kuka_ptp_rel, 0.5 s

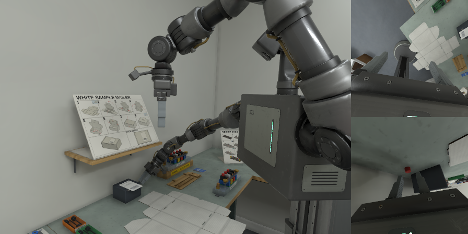R joints 42 63 -73 52 -19 28 58, 563 -609 41, 63 32 -71, -45 89 0, 34. L joints 154 -6 -135 96 -27 58 -160, 458 9 517, 0 0 -100, 0 -100 0, 110. Torso joints 835. Camera 467 640 605, -8 -99 -12, -100 8 3

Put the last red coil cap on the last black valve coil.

R: PTP_REL {A1 0.59, A2 -2.20, A3 -0.42, A4 -3.63, A5 -0.04, A6 1.37, A7 -0.51}
L: PTP_REL {A1 -0.14, A2 -0.08, A3 -0.13, A4 -0.23, A5 0.01, A6 0.10, A7 -0.13}
